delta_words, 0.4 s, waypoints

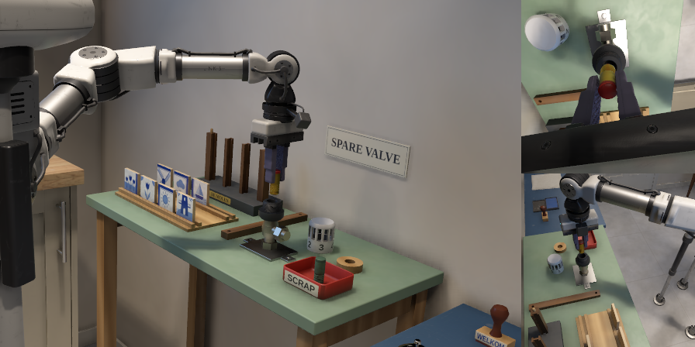R 53 354 1306, 1 100 -1, -70 0 -71, 19. Camera 521, 2 26 97, 100 -6 0

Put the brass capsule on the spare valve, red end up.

R left 2 down 3 away 1 tipaway 0 close 19
